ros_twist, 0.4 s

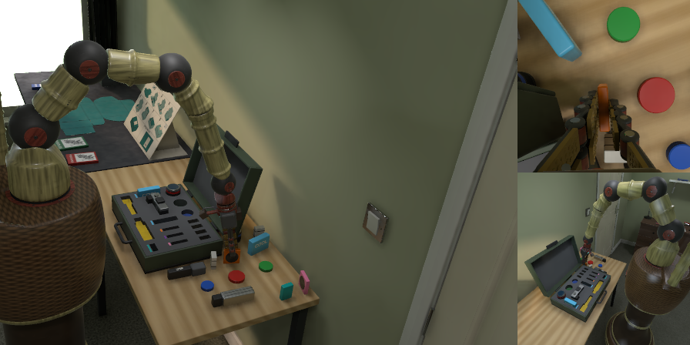R 615 -141 59, 16 -7 -98, -42 -91 0, 13. Base. Camera -272 -1371 1209, 54 69 -48, 82 -57 10

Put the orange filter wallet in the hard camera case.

twist: {linear: {x: -0.004, y: 0.001, z: 0.025}, angular: {x: 0.00, y: 0.00, z: 0.02}}
gripper: {position: 0.007}
cmd_vel: {linear: {x: 0.000, y: 0.000}, angular: {z: 0.000}}
